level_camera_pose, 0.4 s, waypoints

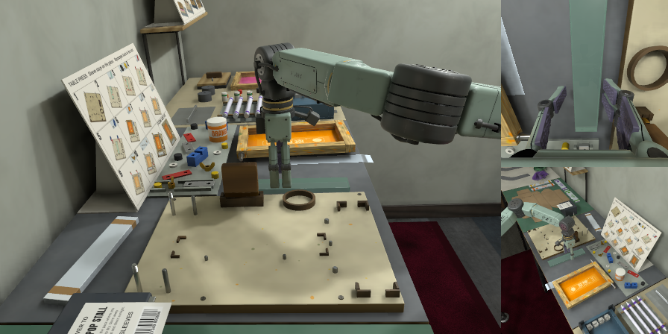R 39 418 859, 0 100 0, -9 0 -100, 62. Base. Camera 454, -3 42 91, 100 7 0
R510604465500600500491500400062 B500500500

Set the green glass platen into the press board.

R510609464
